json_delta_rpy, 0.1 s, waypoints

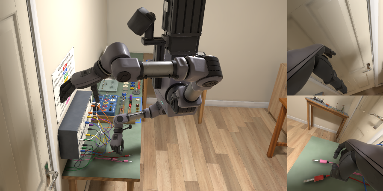R 252 -214 862, -21 12 -97, 51 86 -1, 6, tips 16 31 108, 22 62 110, 5 44 75, -11 40 66, -27 38 60. L 503 367 1621, 13 -18 -98, -98 15 -16, 96, tips 15 12 123, 26 -105 124, 5 -106 125, -16 -106 122, -40 -102 103. Base. Camera 514 1278 2103, -23 -86 -47, -97 24 4

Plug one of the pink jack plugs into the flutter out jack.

{"right": {"position": {"x": 1.9, "y": 7.8, "z": -22.0}, "rotation": {"roll": -0.9, "pitch": -1.9, "yaw": 3.0}, "thumb": {"thumb_x": 0.5, "thumb_y": -1.3, "thumb_z": -0.1}, "index": {"index_x": 0.3, "index_y": 1.0, "index_z": -0.1}, "middle": {"middle_x": 0.0, "middle_y": 0.5, "middle_z": 0.5}, "ring": {"ring_x": -0.3, "ring_y": 0.0, "ring_z": -0.7}, "little": {"little_x": -0.3, "little_y": 0.4, "little_z": -0.8}}, "left": {"position": {"x": 0.0, "y": 0.0, "z": 0.1}, "rotation": {"roll": -0.2, "pitch": 0.3, "yaw": 0.5}}, "base": {"forward": 0.4, "left": 0.3, "turn_left": 0.0}}
